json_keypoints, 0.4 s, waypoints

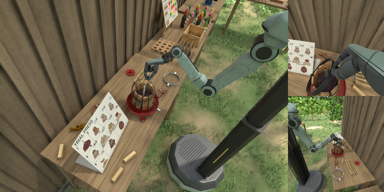R 563 304 305, -18 48 -86, 93 36 0, 0, tips 20 42 148, 21 69 150, 8 54 75, -14 52 67. Base. Camera -54 993 1158, 44 -48 -75, -67 -74 8
{"arm": {"points": [584.7, 246.0, 408.3, 553.7, 299.9, 305.2, 572.8, 307.2, 305.3], "thumb": [19.9, 42.3, 148.4], "index": [21.4, 69.4, 150.4], "middle": [8.5, 54.3, 75.4], "ring": [-13.6, 52.0, 67.1]}, "base": [0.0, 0.0, 0.000]}

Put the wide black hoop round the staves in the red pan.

{"arm": {"points": [605.6, 189.4, 306.9, 575.8, 243.9, 203.7, 594.6, 250.7, 203.8], "thumb": [22.3, 59.3, 142.5], "index": [24.1, 52.3, 144.2], "middle": [8.4, 53.4, 75.9], "ring": [-13.6, 52.1, 67.1]}}
